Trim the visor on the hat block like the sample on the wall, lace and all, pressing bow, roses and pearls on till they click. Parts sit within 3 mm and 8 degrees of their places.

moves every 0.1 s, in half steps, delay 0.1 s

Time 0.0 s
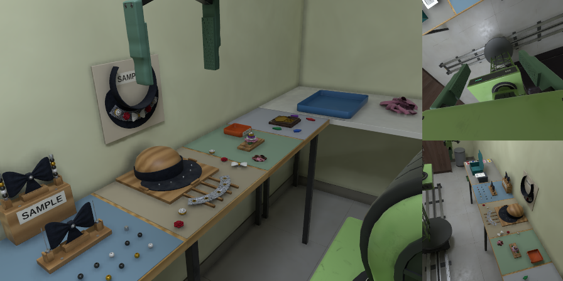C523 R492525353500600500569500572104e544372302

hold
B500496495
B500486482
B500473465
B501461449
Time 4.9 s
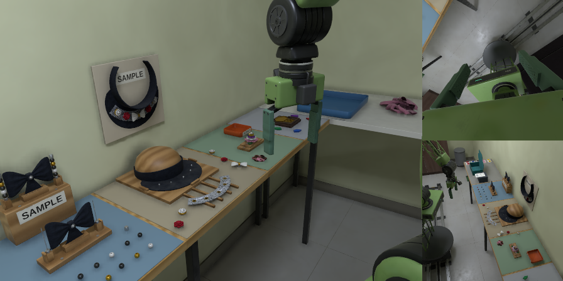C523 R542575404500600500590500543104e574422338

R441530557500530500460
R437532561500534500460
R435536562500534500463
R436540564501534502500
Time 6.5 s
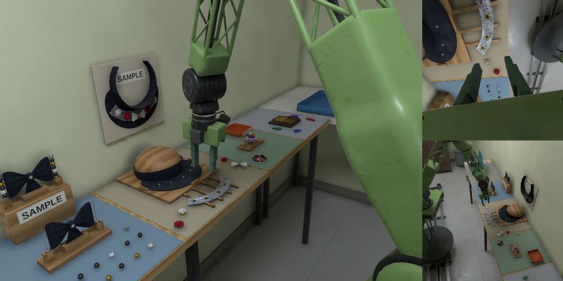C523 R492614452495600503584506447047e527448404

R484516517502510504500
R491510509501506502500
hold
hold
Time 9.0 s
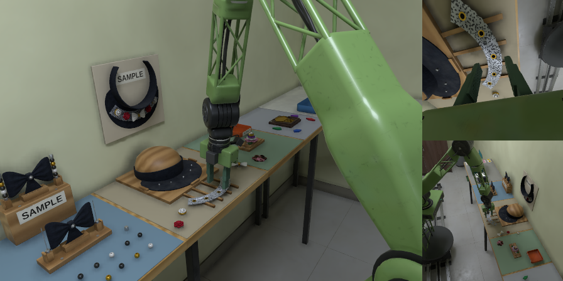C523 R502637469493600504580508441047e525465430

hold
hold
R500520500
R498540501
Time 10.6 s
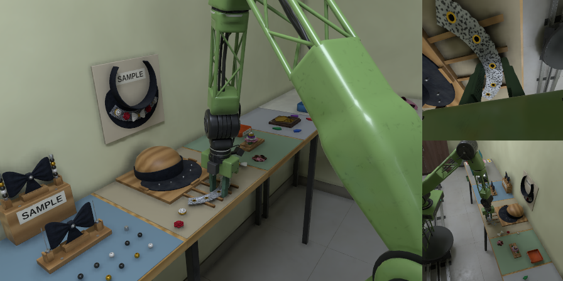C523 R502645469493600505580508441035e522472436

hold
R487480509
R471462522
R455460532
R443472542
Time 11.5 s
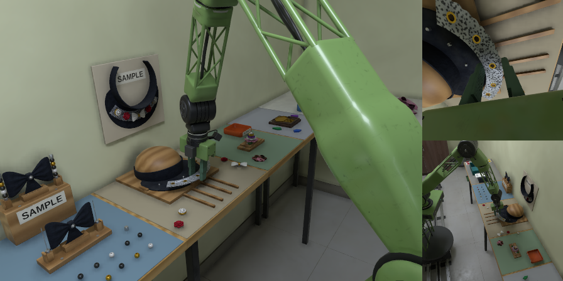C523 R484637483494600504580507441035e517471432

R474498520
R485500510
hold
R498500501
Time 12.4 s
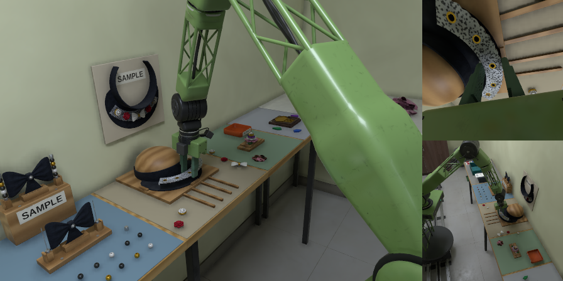C523 R478637486493600505580508441035e513474434

R470518520
R482520514
R490516507
R495514503
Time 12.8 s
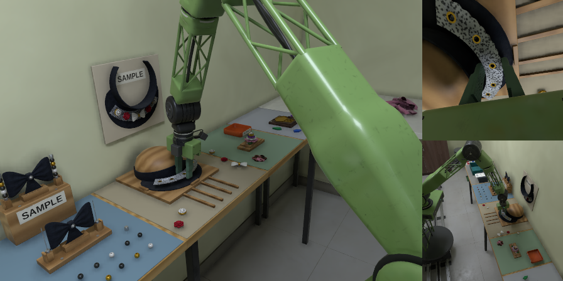C523 R473640490494600504580508441035e510478436

R498508501
R498504501
R498504501
R498506501
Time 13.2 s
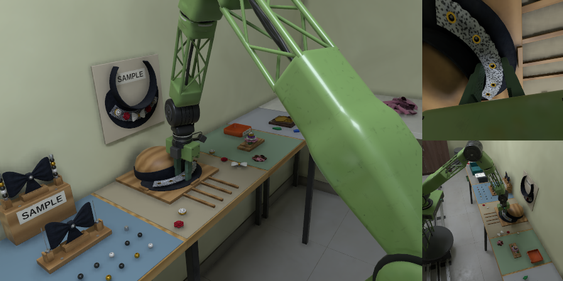C523 R472642491493600505580508441035e509480437

hold
hold
R502500499500500500510
R504500498500500500505
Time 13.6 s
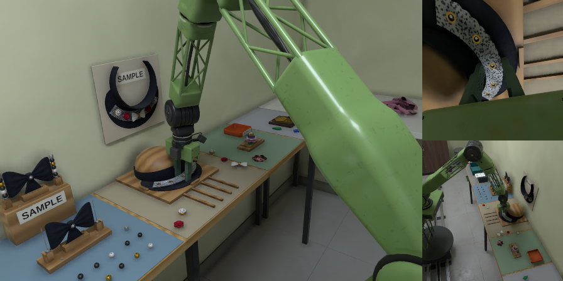C523 R472642491493600505580508441035e508480437

hold
hold
hold
R503474496
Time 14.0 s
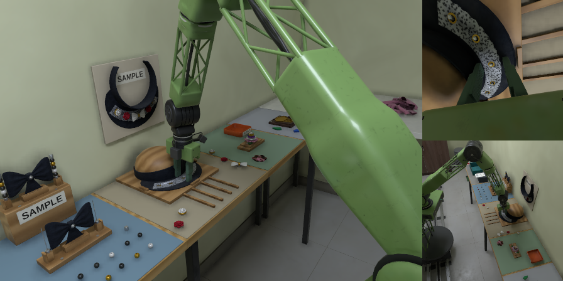C523 R473642490494600505580508441040e509480437

R511450495500502500491
R530448501500512500500
R544468516498524501500
R555486528497532499500
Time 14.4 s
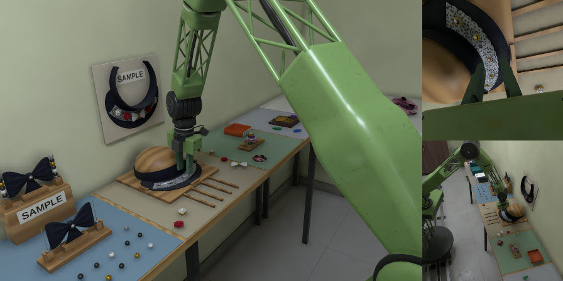C523 R476634490494600505578508438031e513474434

R557494534497536499500
R555502537496540497500
R557502536496540497500
R557502536497538499500
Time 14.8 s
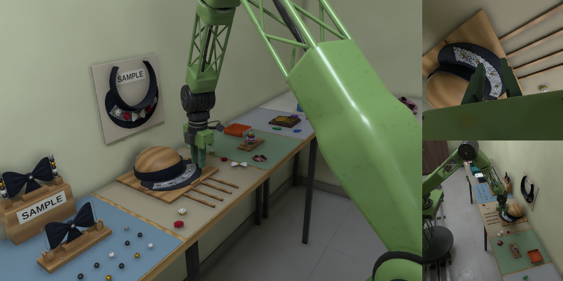C523 R487633497496600504559506419031e520474437

R557502536499538498500
R557504536499538498500
R556504535497538499500
R557502536496540497500
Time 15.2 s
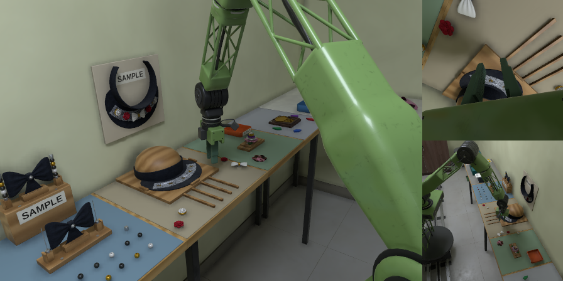C523 R499633504498600503534504406031e528475442

R557502536496540497500
R556502535497538499500
R554500535497536499500
R541500528499530498500
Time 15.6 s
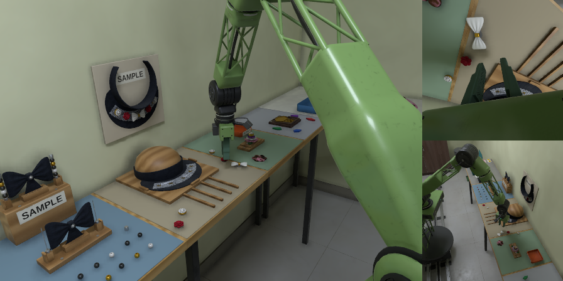C523 R512634512499600501505501400031e535477447

R530502519499520498500
R516500510500512500500
R510502506500506500500
hold
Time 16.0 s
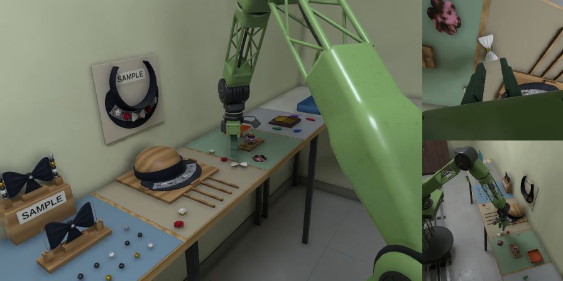C523 R519634517500600500488500401031e540478450

R503500501
hold
R500500500500502500500
hold
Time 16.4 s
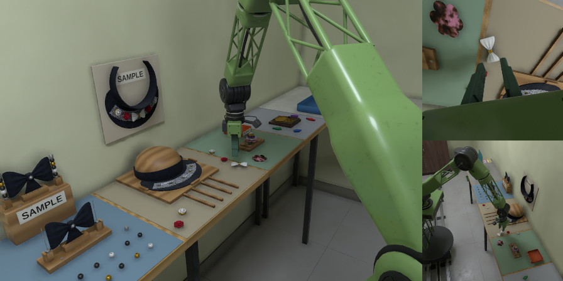C523 R519634517500600500487500401031e540478450

hold
hold
R509520500
R518538500500502500500
R518548500
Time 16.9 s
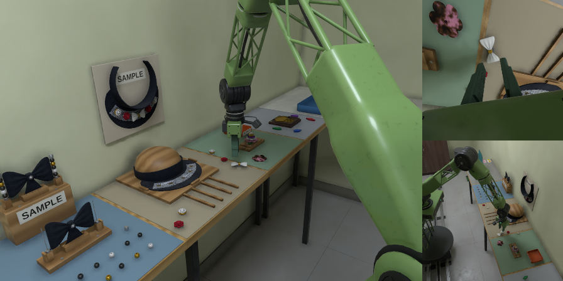C523 R520635517500600500487500401031e540479451

R512544501500502500500
R504536500
R502528499
R500512500
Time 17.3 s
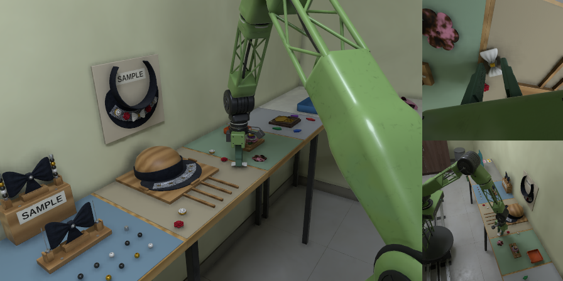C523 R523645517500600500485500401031e541485456

hold
R500500500
R500500500500500500469
hold
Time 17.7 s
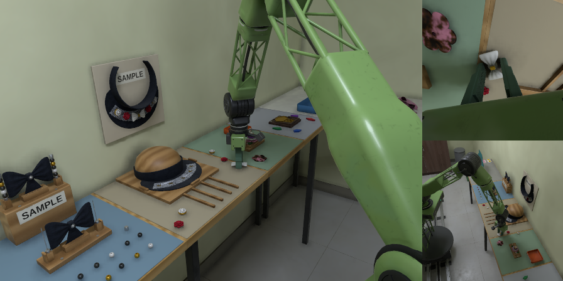C523 R523646517500600500485500401031e540486457

hold
hold
hold
hold
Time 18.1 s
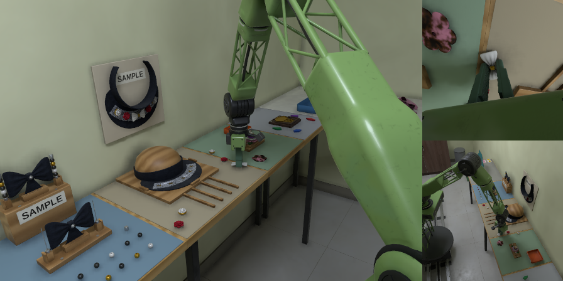C523 R523646517500600500485500401015e540486457

hold
hold
R499470498
R496440497500498500500
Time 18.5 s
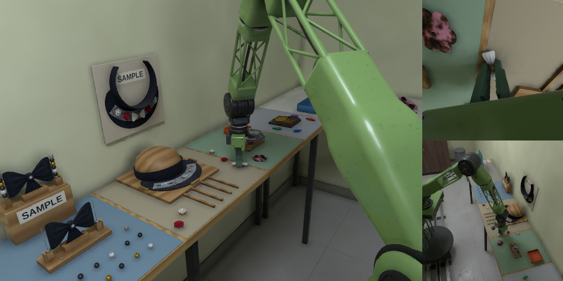C523 R523646517500600500485500401011e540486457

R484436490500490500500
R469456480500480500500
R457476472500470500500
R452486466500466500500
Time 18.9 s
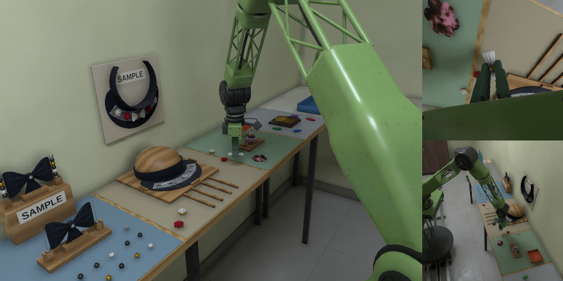C523 R518634514500600500496500400011e540478450

R447498466499464498500
R449496465500464500500
R449494465500464500500
R449496465500464500500
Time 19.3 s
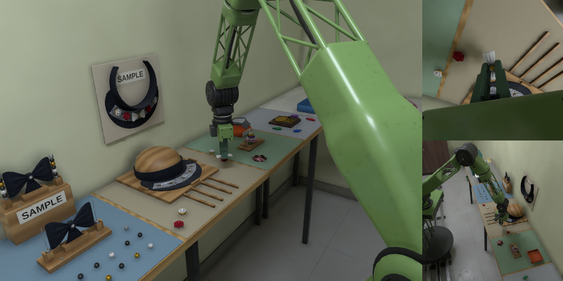C523 R507633507500600500522500402011e533476445

R446498465498464501500
R449496465498464501500
R447496466500464500500
R447496466500464500500
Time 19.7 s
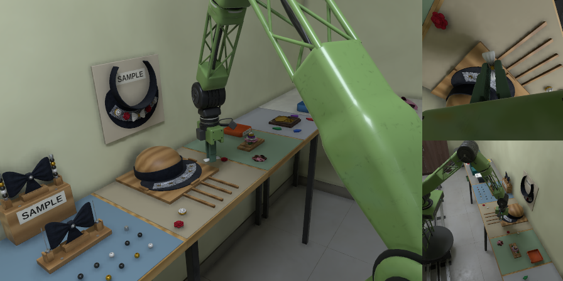C523 R496632499500600500547500412011e525474440

R449496465500464500500
R449496465500466500500
R449494465500466500500
R452498468498466501500
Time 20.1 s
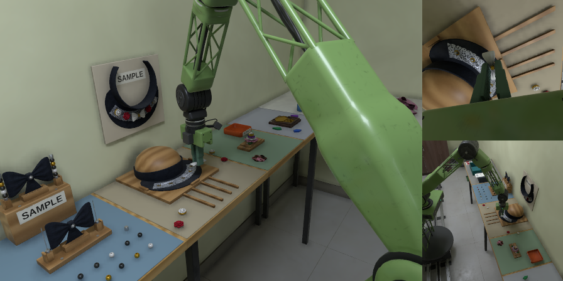C523 R485631492500600500569500427011e518473435

R466506477498474501500
R479516486500486500500
R490514494501494502500
R496506497
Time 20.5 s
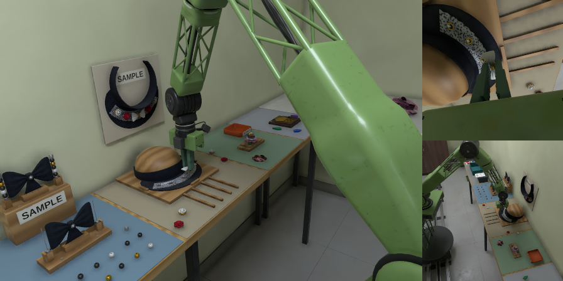C523 R478633487500600500580500439011e513474433

R497504499500498500500
hold
hold
hold
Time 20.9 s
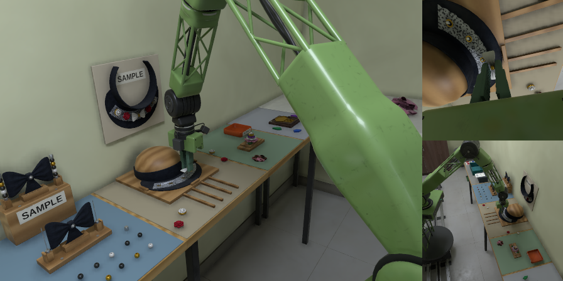C523 R478634487500600500580500441011e512474433

hold
R486510512
R472518521
R474528520
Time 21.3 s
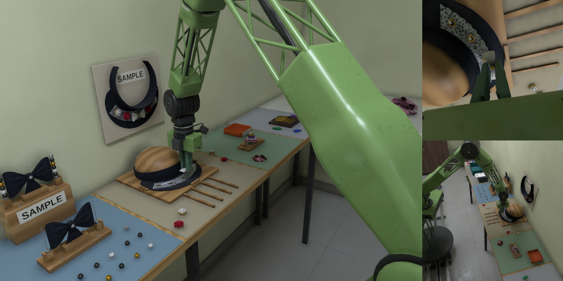C523 R476635489500600500580500440011e511475434

R483524511
R492518506
R496512502
R500506500
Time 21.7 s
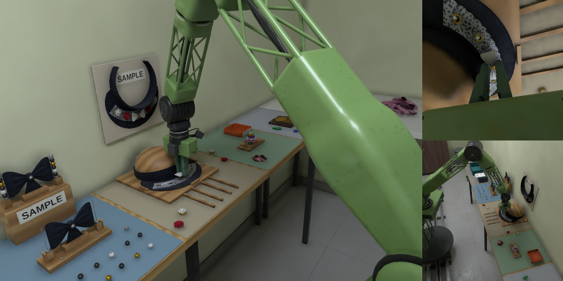C523 R473640491500600500580500441014e508480437

R500506500
R500506500
R500506500
R500510500
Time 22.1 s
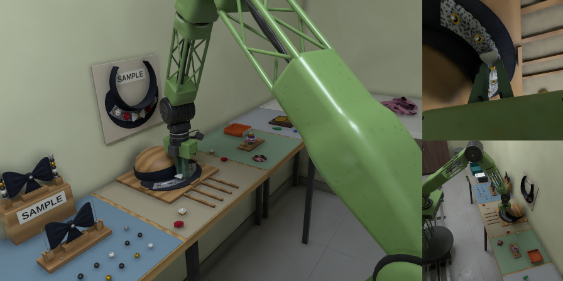C523 R473641491500600500580500440016e507481438

R500514500
R500518500
R500524500
R501530502
